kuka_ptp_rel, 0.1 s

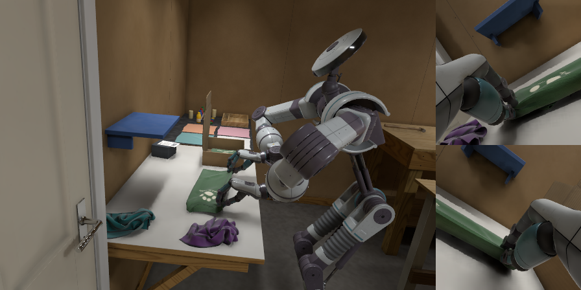R joints 86 50 -112 142 -34 -98 102, 527 -106 881, 64 0 -76, 76 -1 64, 0, tips 21 47 154, 31 64 155, 7 62 154. L joints -56 121 26 141 -34 -88 126, 553 249 883, 65 0 -76, -76 -1 -65, 0, tips 20 -47 154, 33 -61 154, 6 -65 155. Torso joints 452. Base. Camera 532 1383 1509, 5 -95 -32, -99 -7 7

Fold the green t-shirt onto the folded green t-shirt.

R: PTP_REL {A1 -0.13, A2 -0.11, A3 -0.10, A4 0.02, A5 -0.21, A6 -0.19, A7 -0.01}
L: PTP_REL {A1 0.29, A2 0.62, A3 -0.78, A4 0.13, A5 -0.04, A6 -0.69, A7 0.53}
